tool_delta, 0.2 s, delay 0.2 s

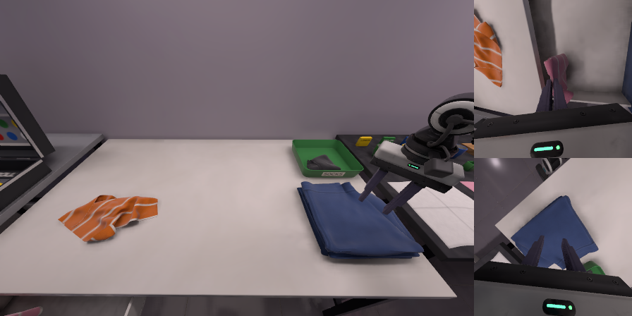R 382 375 256, 0 100 0, -71 0 71, 46. L -624 504 20, 0 93 37, -1 37 -93, 5. Base. Head 0 40. Camera 1377, 0 64 77, 100 0 0

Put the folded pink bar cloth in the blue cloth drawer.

R500500500500500500500 L500522530499500500499 B500500500
